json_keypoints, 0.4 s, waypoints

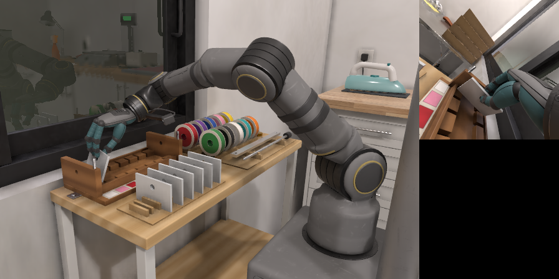R 532 228 63, 15 38 -91, 22 88 41, 0, tips 13 32 104, 18 45 105, 4 45 105. Base. Camera -76 667 322, 55 -78 -30, -81 -58 2
{"arm": {"points": [514.1, 181.7, 172.3, 529.4, 218.9, 58.8, 533.9, 236.9, 67.1], "thumb": [13.2, 32.4, 103.8], "index": [18.0, 45.3, 104.8], "middle": [4.0, 45.3, 105.2]}, "base": [0.0, 0.0, 0.000]}

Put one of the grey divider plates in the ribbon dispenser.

{"arm": {"points": [523.5, 178.4, 168.2, 533.6, 218.0, 54.9, 535.3, 236.1, 63.2], "thumb": [14.0, 43.1, 99.6], "index": [16.9, 38.9, 102.1], "middle": [3.4, 41.4, 103.0]}, "base": [-0.1, -0.1, 0.000]}
